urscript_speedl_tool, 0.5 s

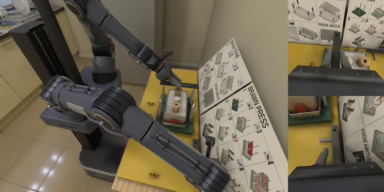R 189 610 254, 14 81 57, 97 0 -23, 47. L 152 478 577, 75 64 -17, -23 0 -97, 26. Base. Camera 665, -3 70 71, 100 5 0

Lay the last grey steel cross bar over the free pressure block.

speedl(in_tool([-0.009, 0.000, 0.026, 0.00, 0.00, 0.00]), a=5) # right
rq_move(146) # right
speedl(in_tool([-0.037, -0.001, 0.030, 0.00, 0.00, 0.00]), a=5) # left
rq_move(255) # left
set_base([0.000, 0.000, 0.000])
